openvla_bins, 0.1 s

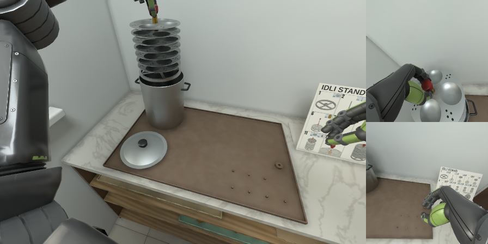R 310 28 318, -35 52 78, 55 -56 62, 14, tips 15 32 124, 24 61 125, 6 62 126, -10 40 66, -21 39 60. L -101 -378 526, 18 62 76, 17 74 -65, 16, tips 15 -32 124, 24 -67 125, 6 -59 126, -10 -43 56, -22 -42 51. Base. Camera 1440, 0 -73 -68

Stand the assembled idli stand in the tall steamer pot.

128 128 128 128 128 128 38 128 128 128 128 128 128 128 128 128 128 128 128 128 128 128 129 129 130 128 128 128 3 128 128 128 128 128 128 128 128 128 128 128 128 128 128 128 128 128 128
